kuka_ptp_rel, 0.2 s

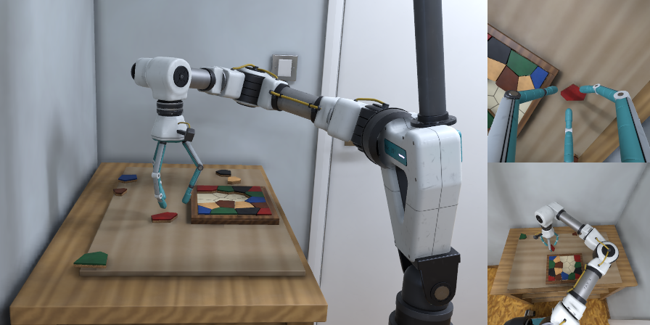R joints 114 46 -92 92 -80 98 -136, 572 -184 64, -2 0 -100, 100 5 -2, 53, tips 0 -33 199, 29 16 199, -28 17 199. Torso joints 213. Base. Camera 549 1040 476, -12 -96 -25, -99 11 4

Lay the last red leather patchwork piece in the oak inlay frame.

PTP_REL {A1 -0.36, A2 0.15, A3 -1.56, A4 0.18, A5 -0.12, A6 -2.27, A7 -1.01}
SET_torso({t1 0.9})
